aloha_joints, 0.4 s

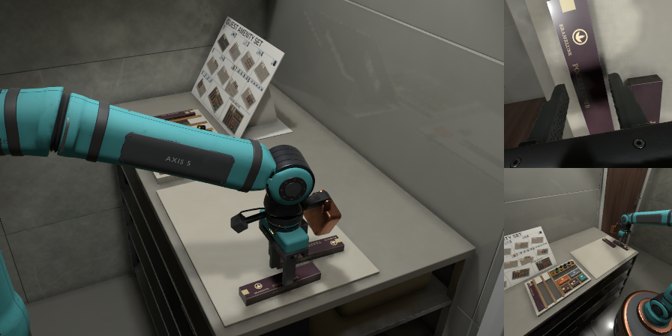R joints 6 -4 116 0 68 -13, 588 -51 53, 0 0 -100, -13 99 0, 43. Camera 311 -718 744, 26 81 -53, 95 -31 1
[0.097, -0.076, 2.019, 0.001, 1.194, -0.231, 0.39]

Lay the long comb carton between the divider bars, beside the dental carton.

[0.095, -0.064, 2.047, 0.001, 1.157, -0.239, 0.36]
